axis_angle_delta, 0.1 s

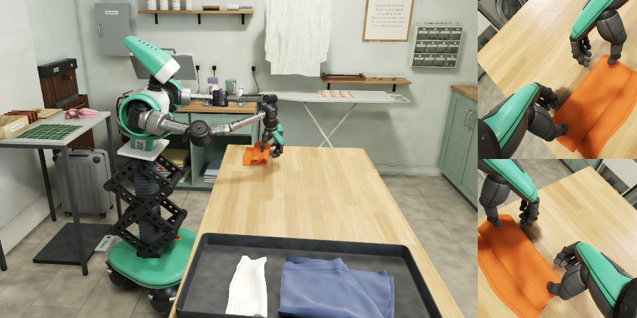R 632 -80 204, -45 4 -89, 84 36 -40, 40, tips 15 19 124, 21 75 125, 4 75 125, -13 75 122, -27 77 109. L 625 74 202, -44 -5 -90, -85 35 40, 40, tips 15 -19 124, 21 -75 125, 4 -74 125, -12 -75 122, -28 -77 109. Base. Camera 717 -1901 879, -12 92 -37, 99 12 0

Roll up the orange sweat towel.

right position: 0.4 -0.1 -1.6; rotation: -0.01 1.00 0.00 5.3; thumb: 0.0 0.0 0.0; little: 0.0 0.0 0.0
left position: 0.4 0.0 -1.8; rotation: -0.01 1.00 0.00 5.8; thumb: 0.0 0.0 0.0; ring: 0.0 0.0 0.0; little: 0.0 0.0 0.0
base: 0.0 0.0 0.0
